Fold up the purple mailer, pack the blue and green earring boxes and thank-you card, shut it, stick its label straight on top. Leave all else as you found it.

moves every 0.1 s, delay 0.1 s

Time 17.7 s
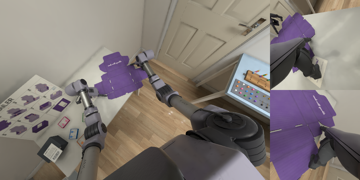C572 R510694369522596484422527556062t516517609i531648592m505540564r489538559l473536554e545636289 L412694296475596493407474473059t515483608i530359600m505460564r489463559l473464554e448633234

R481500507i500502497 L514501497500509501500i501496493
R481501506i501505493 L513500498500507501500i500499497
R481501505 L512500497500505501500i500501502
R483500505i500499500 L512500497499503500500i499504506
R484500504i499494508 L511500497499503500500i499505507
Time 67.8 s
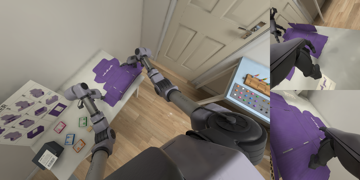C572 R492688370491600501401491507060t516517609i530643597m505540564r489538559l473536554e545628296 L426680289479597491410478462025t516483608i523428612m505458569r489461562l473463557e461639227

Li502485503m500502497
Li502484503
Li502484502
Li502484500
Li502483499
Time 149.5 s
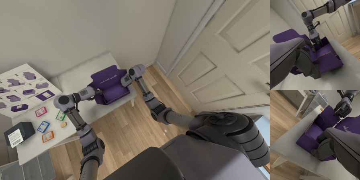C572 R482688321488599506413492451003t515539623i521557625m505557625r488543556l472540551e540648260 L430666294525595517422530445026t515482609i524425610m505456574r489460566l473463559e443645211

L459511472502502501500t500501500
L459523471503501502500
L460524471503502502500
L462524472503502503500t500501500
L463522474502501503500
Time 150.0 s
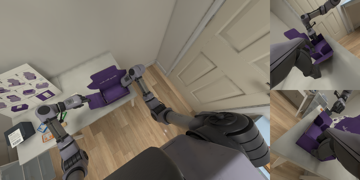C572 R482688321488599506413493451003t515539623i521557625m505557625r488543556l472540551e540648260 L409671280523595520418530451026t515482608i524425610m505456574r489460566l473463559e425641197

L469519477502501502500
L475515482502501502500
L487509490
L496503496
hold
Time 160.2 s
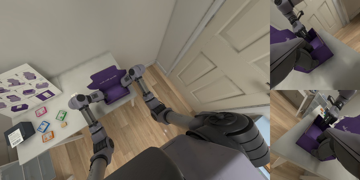C572 R482688321488599506413492451003t515539623i521557625m505558625r488543556l472540551e540648260 L437687293509598517413516454005t514462623i521442624m505442624r488456557l472460552e458648213

L500500499501499496500
L500500499
hold
L500499499500500498500
hold
Lt505468483i499511496m500511494l500499499
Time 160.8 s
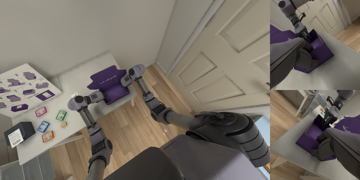C572 R482688321488599506413492451003t515539623i521557625m505558625r488543556l472540551e540648260 L437687293513597519414520454005t514462623i521442624m505442624r488455557l472460552e456648211

L499500500
hold
hold
L501502500497499504500t502483493i500506498m500506497
L502505500495499508500t501500500i500500499m500501500r500500501
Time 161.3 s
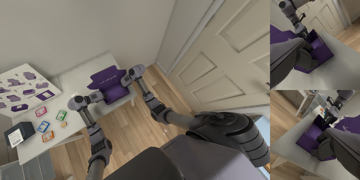C572 R482688321488599506413492451003t515539623i521557625m505558625r488543556l472540551e540648260 L437687293512597519414520454005t514461623i521442624m505442624r488455557l472459551e455648212

L503506500495499507500t500501500i500499500m500499500r500500501
L502508499496500505500
L502509499497500503500t500500499i500499500
L502509499497500502500m500499500
L502509498
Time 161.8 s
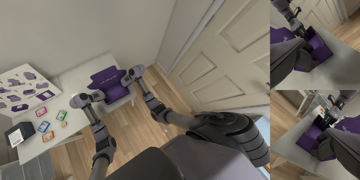C572 R482689321488599506413492451003t515539623i521557625m505558625r488543556l472540551e540648260 L437688294501599515412508452009t515464623i522440624m505440624r488456556l472459551e461648215

Lt500504501i500497501m500498501r501504510l501503509
Lt501501501m500500501
Lt501492498i500502499m500504498r500502507l500501505
Lt502482494i499508498m500509496r500499502l500500498
L502509497t503474489i499513496m500513494r500498500
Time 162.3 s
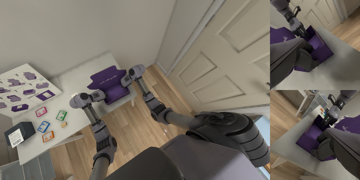C572 R482688321488599506413492451003t515539623i521557625m505558625r488543556l472540551e540648260 L437688294500599515412507452008t515463623i522440624m505441624r489460559l473462558e462648215

L502507497t504469485i499514495m500514493r500499499l500500498
L502504497498500498500r500499499l500500498
L501501497499500497500t505469484i499513495m500515493r500500498l500500498
L501500497501500495500m500514493r500500498l500499498
L500499498502500493500l500499498
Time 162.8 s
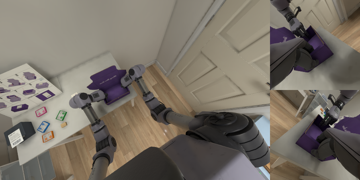C572 R482688321488599506413492451003t515539623i521557625m505558625r488543556l472540551e540648260 L437688294502599514412508453004t515461623i521443624m505443624r488457557l473462554e461648215

L499498498503500493500
L499498499503500493500i499514494l500499498
L499499499503499494500
L499499499502499495500
hold
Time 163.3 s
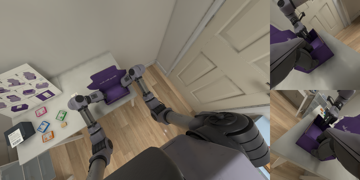C572 R482688321488599506413492451003t515539623i521557625m505558625r488543556l472540551e540648260 L437687293512598519414519453004t515461623i521443624m505443624r488456557l472460551e456648212

hold
L501502500497500504500t505472487i499512495m500513493l500499499
L502505501494500509500t504478490i499509496m500511494
L502506501495499507500t503482493i499507497m500509495
L502507500t502485494i500506497m500508496
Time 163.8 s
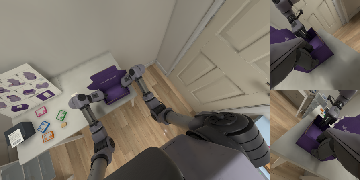C572 R482688321488599506413493451003t515539623i521557625m505558625r488543556l472540551e540648260 L437688293505599515412511453004t515461623i521442624m505443624r488457555l472459550e459648214

L501508499t502488495i500505498m500507496
L501509499t502489496m500506497
L501510499t501490497i500504499
L501511499i500503499m500505498
Lt501491497m500504498
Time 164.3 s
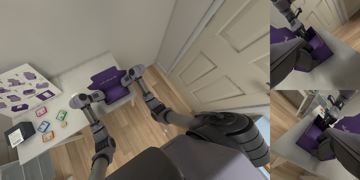C572 R482688321488599506413493451003t515539623i521557625m505558625r488543556l472540551e540648260 L437688294503599515413510452005t516462623i521442624m505442624r488457555l472459550e460648214

hold
L501510499498500499500
Li500502499
Lm500504499
Lt500494498m500503499r500500501
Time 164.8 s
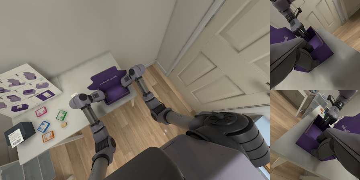C572 R482688321488599506413493451003t515539623i521557625m505558625r488543556l472540551e540648260 L437688294503599516412510453005t516462623i521442624m505442624r488457555l472459550e460648214

L501511499t500499500i500501500m500501500
Lt500501500i500499500m500499500
L501512498
Lr500500501
L500513497i500501500r500500501
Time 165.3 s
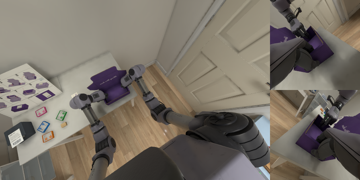C572 R482688321488599506413492451003t515539623i521557625m505558625r488543556l472540551e540648260 L437689294503599516412510453009t515465623i522441624m505441624r488457554l472459550e461648214

hold
L500514497
Lt500497499
L500515497
Lt500496499r500500502
hold
Lt500495499r500499503
hold
Lt500494499
R501504499t504521491i499489496m500492497 L500514496496499498500t500502501i500498502m500501501r501503513l501503509
R501501499t501505498i500497499m500498499 L501512494496498499500t499503501i500500502m500503501
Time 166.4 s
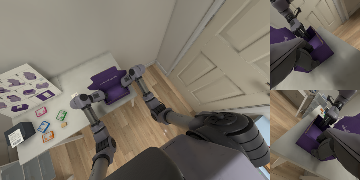C572 R482688321488599506413492451004t515539623i521557625m505558625r488543556l472540551e540648260 L437689294502598517412510453008t516465623i521442624m505441624r488457554l472460551e461648214

R501499499500500500500t500499500i500501500m500501500 L502510493495498499500t499504501i500502501m500504501
R501499499 L503509493i499506500m500500499r500500507
Rm500501500 L503508494495499500500t500497499i500503499m500503498
Rt500500499i500501500 Lt502483495i499509496m500510495r500499503l500500499
R501497499t500497500i500503500m500503500 L503508495t503471489i499515493m500516493r500499500l500500497
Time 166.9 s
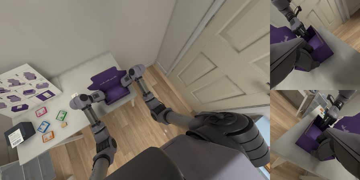C572 R482688321488599506413492451008t515537623i522559626m505560626r488543556l472540551e540648260 L437688293501599515414508450010t515466624i521442626m505441626r489460562l473462559e462648213

R501488499t500491500i501508499m500507499r500498504l500499503 L502508495497501500500t504470486i499518492m500518491r500499498
R502478499499502501500t500489501i501510499m500511499r500497506l500499504 Lr500499498l500500498
R504470499496506503500t500488501i501511500m500511500r500497507l500499504 Lt504471485r500499498l500500498
R508470499491511505500t500488501i501510501m500510501r500499505l500499504 Lr500499498l500500498
R512480501487517508500t500488500i501510500m500509500r500500504l500499504 Lr500499498l500500498
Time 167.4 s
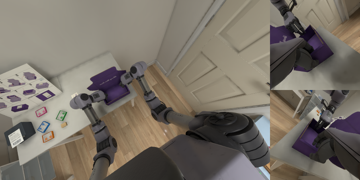C572 R483677321485599504411488456034t515524624i523572625m505573625r489540563l473539555e541648261 L437688293500599514413507451003t515462623i521444625m505444625r488458559l473462555e462648214

R515489502483522510500i501507500l500499503
R515495502482524512500t500495500l500499502 Lt505471486r500500498l500499498
R514495504482525512500r500500501
R514495505482525512500
R513495506482524512500 Ll500499499
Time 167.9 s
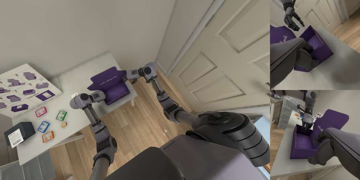C572 R489671322465592485407464501052t515513624i524580625m505580625r489540566l473537559e562651262 L437689293500599514413507451003t515462623i521444625m505444625r488457556l473462553e462648214

R513496507482524512500
R511496509482524512500
R510496510483524512500 Lm500517491l500499499
R509496512483525512500
R508496513483524512500
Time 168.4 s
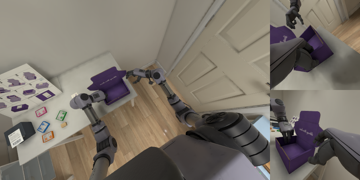C572 R494667327438576479428455552052t515513624i524580625m505580625r489540566l473537559e581651257 L437689293500599514413507451003t515462623i521444625m505444625r488457556l472460551e462648214

R506495515483524512500
R504495518483524511500
R502495520483525511500
R501495522482525512500
R499494523483524512500
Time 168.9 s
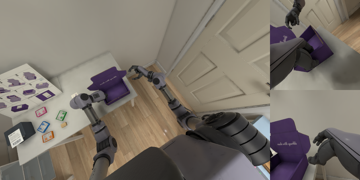C572 R495664338417555491468466588052t515513624i524580625m505580625r489540566l473537559e582652249 L437689293500599514413507451003t515462623i521444625m505444625r488457556l472460551e462648214

R496492527483524512500
R494493528483523510500
R493494526485520509500
R493495523488517508500
R494496518491513505500
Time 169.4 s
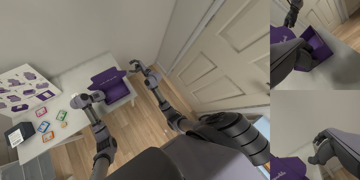C572 R493659353408537512509492599052t515513624i524580625m505580625r489540566l473537559e567654246 L437689293500599514413507451003t515462623i521444625m505444625r488457556l472460551e462648214

R495497513494510503500
R498499507497506502500
R500500501499502501500
hold
hold
hold
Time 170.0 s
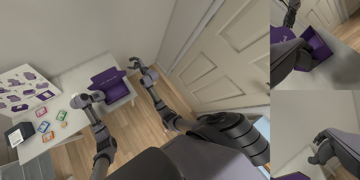C572 R491657358408534520521500598052t515513624i524580625m505580625r489540566l473537559e559654248 L437689293500599514413507451003t515462623i521444625m505444625r488457556l472460551e462648214

hold
R501502498
R501503498
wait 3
R496500495
R491500491500499500500
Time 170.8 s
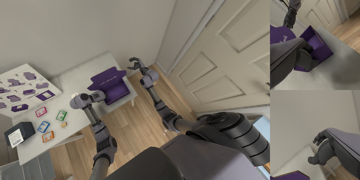C572 R492658358408534520521500598052t515513624i524580625m505580625r489540566l473537559e559654247 L437689293500599514413507451003t515462623i521444625m505444625r488457556l472460551e462648214

R489501490
R490501490
R494502484
R497503478
R499504477
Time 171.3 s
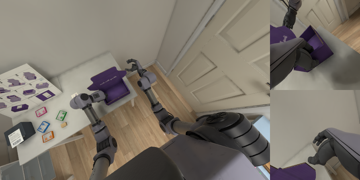C572 R487658353408534519520500598052t515513624i524580625m505580625r489540566l473537559e553653242 L437689293500599514413507451003t515462623i521444625m505444625r488457556l472460551e462648214

R499504478499499500500
R497505481499495500500 Lt506471486
R493505483500491500500
R490505487500484500500t500498500
R488505489500479500500
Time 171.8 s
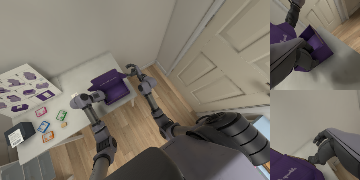C572 R485660342407534513514500599051t515515624i524580625m505580625r489540566l473537559e553653234 L437689293500599514413507451003t515462623i521444625m505444625r488457556l472460551e462648214

R487504493500477500500t500497500
R486504493500478500500
R491502496500485500500
Rt499495500
Rt499495501
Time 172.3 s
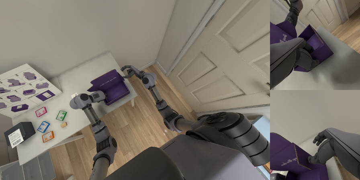C572 R478661338408534480479500598050t516515624i524580625m505580625r489540566l473537559e562654248 L437689293500599514413507451003t515462623i521444625m505444625r488457556l472460551e462648214

hold
hold
R492500496500490500500t500501500i500497500m500498500
R485500494500480500500t500504499i500495500m500495500
R483499495500476500500t500505499
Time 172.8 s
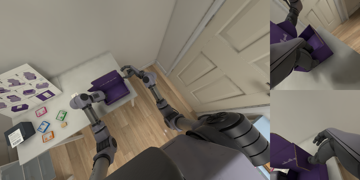C572 R477662337410534474473500596051t515514625i523580625m505580625r489540566l473537559e562653251 L437689293500599514413507451003t515462623i521444625m505444625r488457556l472460551e462648214

R484500495500476500500t500504500i500495500m500496500
R486500495500479500500t500503500i500495500m500496500
R488500496500483500500t500503500i500495500m500496500
R492501496500490499500t500503500i500495500m500496500
R494501498t500503500i500495500m500496500
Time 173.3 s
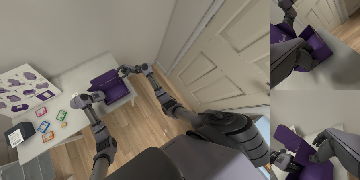C572 R470661334426534441438500578037t515520624i523572625m505572625r489540566l473537559e558649269 L437689293500599514413507451003t515462623i521444625m505444625r488457556l472460551e462648214

R494501497t500498500i500495500m500496500
R494501497i500495500m500496500
R494501497i500495500m500496500
R494502498i500495500m500496500
R494502498i500495500m500496500
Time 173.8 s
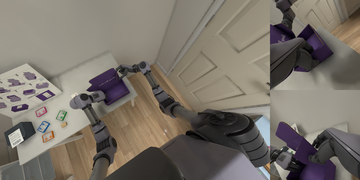C572 R467661333429534439435500576031t515519624i522564625m505566625r489540566l473537559e554648271 L437689293500599514413507451003t515463623i521444625m505444625r488457556l472460551e462648214

R495501498i500495500m500496500
R497501498i500495500m500496500
Ri500495500m500496500 Lt505470485i499515494
Ri499495500m500495500
Ri499494499m500495500
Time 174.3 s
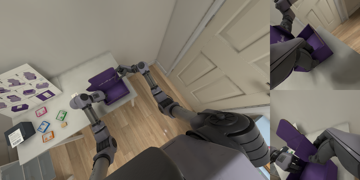C572 R465661333429534439435500576025t515518624i521556626m505560625r489540566l473537559e552648270 L437689293500599514413507451003t515463623i521444625m505445625r488457556l472460551e462648214

Ri500499499m500495500
Rm500495500
Rt500504500i500498500m500499500
Rt501511499i499494498m500498498r500500499l500500499
Ri499494499m500497498r500500498
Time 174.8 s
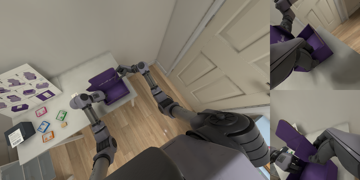C572 R465661333428534439435500576022t515517624i521554625m505553626r489540566l473537559e552648270 L437689293500599514413507451003t515463623i521444625m505444625r488457556l472460551e462648214

Rt501511499i499494498m500496498r500500497l500501498
Rt501510499i499493498m500496499
Rt501511498i499492497m500495498r500501498l500501498
Rt501511498i499492498m500494498
R501501499t501512498i499492498m500494498r500500499
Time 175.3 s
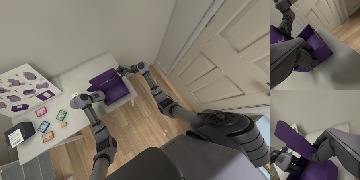C572 R465661333428534439436500576011t515524624i521550625m505551624r489540563l473538557e552648270 L437689293500599514413507451003t515462623i521444625m505444625r488457556l472460551e462648214

Rt501512498i499491497m500494498r500500499l500500499
Rt501513497i499491496m500493498r500500499
Rt501514496i499492496m500493497r500500499l500500499
Rt501516496m500493497r500501498l500500499
R501500499t501518495r500501498l500501498
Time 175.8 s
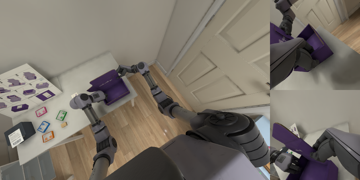C572 R465662333428534440436500577002t515528624i520544623m505546624r489541561l473539555e552648270 L437689293501599514413507451003t515462623i521444625m505444625r488457556l472460551e462648214

Rt502519494i499493497r500501498
R501500499t502519494i499491496m500492496r500500498l500501498
hold
Rt502520493i499489495m500491495r500500498
Rt501517495i499491496m500493496 L502506497t504475489i499512495m500513494
R503500494500499500500t500507499i500497499m500497499r500501500 L501504497t501490497i500505499m500505498
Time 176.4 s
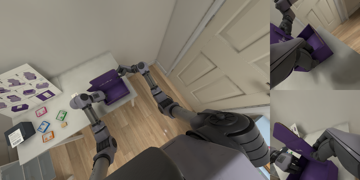C572 R465661333428534440436500577001t515530624i520545624m505546624r488542557l472540552e552648270 L437689293501599514413507451003t515462623i521444625m505444625r488457556l472460551e462648214

R504500490t500499500i500501500m500501500r500500501 L501501498499500500500t500501500i500499500m500501500
R505501490 Lm500499500
R505501494i500502501m500501500 L500501499500500500500i500499500
R505501498t500501499m500502500 Lt500499500i500498500m500499500
R507501500t500500499i500505501m500503500 L500499501t500501500i500497500m500498500
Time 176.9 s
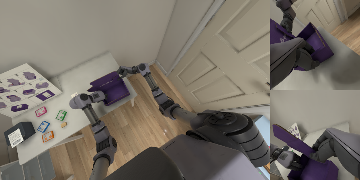C572 R467661330429535439435500576006t514526624i520546624m505547625r488542558l472540552e554649268 L437688292501599513413507451008t515466624i521443625m505442625r488457556l472460551e462648214

R510501502t501497500i501511502m500509500r500499502l500499502 L500490500t500506500i501493500m500492500r500501502l500501502
R512501503t501495499i502518499m500516500r500499505l500499504 L500478500t500511500i501490500m500488499r500502506l500501504
R515500506t501492499i503526497m500518500r500499505l500499505 L497465496t500512500i501489500m500488499r500503507l500501504
R518500507t501489500i503527497m500515501r500499505l500499504 L491460489t500511500i501489500m500489500r500502506l500501505
R522501510t500493501i501512500m500509501l500499503 L480471474499500500500t500511501i501489501m500490501r500500504l500501504
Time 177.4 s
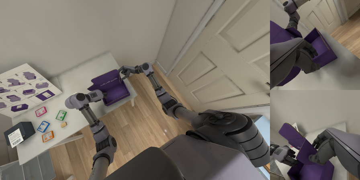C572 R473661331429535439435500576036t515517624i523569624m505566625r489541563l473538557e559649269 L436678291500599513413507451033t515477624i523430625m505429624r489460562l473461555e462648215

R524501510t500499501i500500502r500500502 L470489459498500500500t500511501i501489500m500490501r500500503l500501503
R520500501504497500500t500503500i499494501m500502500r500500501 L464499451497500500500t500511500i501489500m500490500
R514499490510495501500t500504500r500500501 L462501449t500511500i501489500m500490500r500500501
R511498479518491501500t500503500 L462502450498500500500t500507500m500493500l500500501
R512497474523488500500t500503500 L464503451498500500500m500496500
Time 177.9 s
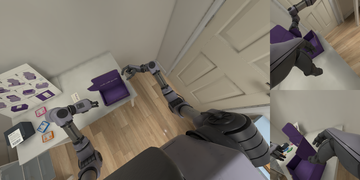C572 R483661331431540439431492572043t515516624i523573625m505573625r489540566l473538559e569648271 L419672270500599511413505451067t515494625i524412626m505413625r489460566l473462559e442649195

R514496474527486500500t500503500 L465504452498500500500
R513495475528486500500t500503500 L463505451498500500500
R511495478529485500500t500503500 L463506450498500499500
R509495481529485499500 L463506450498500499500
R506495485529485498500 L463506451498500500500
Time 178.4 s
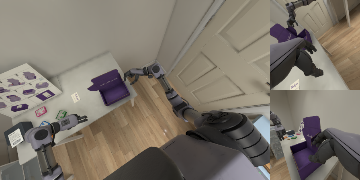C572 R490660319446569452417464541038t515520624i523573625m505573625r489540566l473538559e576650265 L401675244500600507413504451071t515496625i524411626m505410625r489460566l473462560e418636164

R503496488528486498500 L464507452498500500500
R501497491528486498500 L464507452498499500500
R499499493528486497500 L464507452498499500500
R496500495529486497500 L463507452498500501500
R494501496529486497500 L463507452498500501500
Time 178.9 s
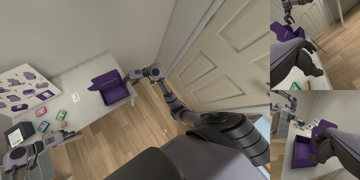C572 R491659315458589482410457498038t516520624i523573625m505573625r489540566l473538559e573651261 L382678219500600503414502450071t515496625i524411626m505410625r489460566l473462560e404611145

R491503498528486496500 L463506453498500500500
R490505499526487496500 L466506456498500500500
R489505500523489497500 L470505463498499500500
R491505500518492497500 L478503471
R495504501511495498500 L487502483498500500500
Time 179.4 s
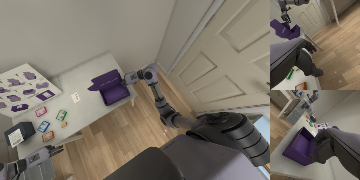C572 R487662315464592516412472461038t516520624i523573625m505573625r489540566l473538559e556653253 L364681197500600501414500449071t515496625i524411626m505410625r489460566l473462560e400601142

hold
hold
hold
hold
hold
